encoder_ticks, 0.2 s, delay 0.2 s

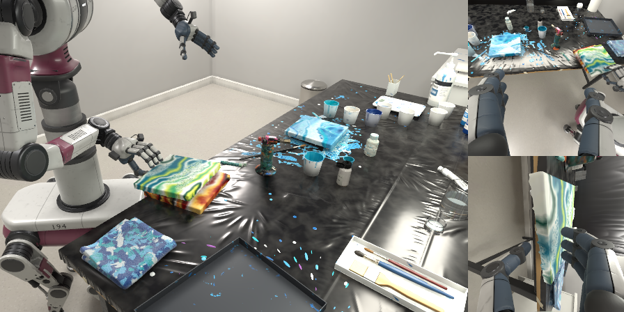R joints -4 23 112 107 -63 98 -80, 331 -172 789, 78 -49 -38, 32 -20 93, 49, tips 0 -34 145, 23 33 146, 0 33 146, -23 33 146. L joints 143 55 8 119 26 -13 -25, 510 242 1059, 45 -65 -61, -82 -57 0, 126, tips 0 76 145, 23 -74 147, 0 -74 147, -23 -74 147. Torso joints 285. Camera 471 -1117 1396, 12 85 -51, 99 -12 3
2002,2308,3320,3262,1336,3168,1140,49,0,-34,145,23,33,146,0,33,146,-23,33,146,3677,2671,2138,3400,2343,1899,1767,126,0,76,145,23,-74,147,0,-74,147,-23,-74,147,285

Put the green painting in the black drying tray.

2021,2320,3333,3262,1362,3154,1139,37,0,-28,145,23,27,146,0,27,146,-23,28,146,3677,2671,2138,3400,2343,1899,1767,126,0,76,145,23,-74,147,0,-74,147,-23,-74,147,285
